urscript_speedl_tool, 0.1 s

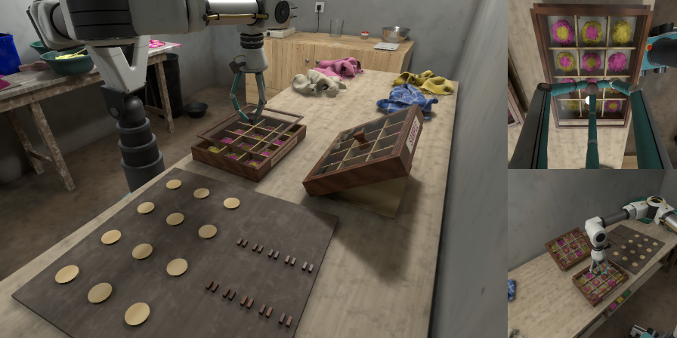R -9 374 816, -1 100 1, -47 -1 88, 19, tips 0 -16 198, 13 8 199, -15 9 199. Base. Camera 472, -1 56 83, 100 1 0

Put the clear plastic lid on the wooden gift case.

speedl(in_tool([0.008, -0.005, 0.043, 0.00, 0.00, 0.00]), a=5)
rq_move(248)
set_thumb([0.000, 0.000, 0.000])
set_index([0.000, 0.000, 0.000])
set_middle([0.000, 0.000, 0.000])
set_base([0.000, 0.000, 0.00])
